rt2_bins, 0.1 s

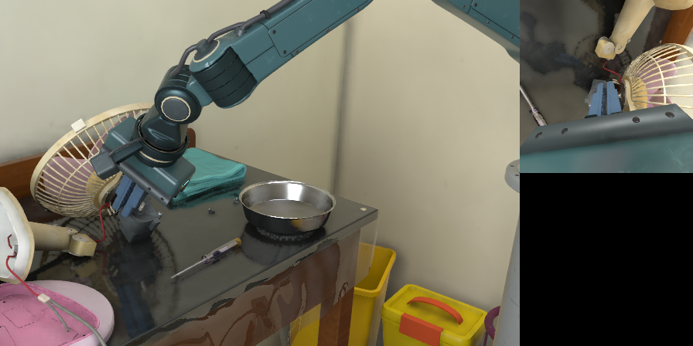R 648 36 70, 37 -44 -82, 79 -32 53, 5. Camera 537 856 426, -8 -93 -35, -100 7 4

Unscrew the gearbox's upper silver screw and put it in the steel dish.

0 128 128 128 128 128 128 239
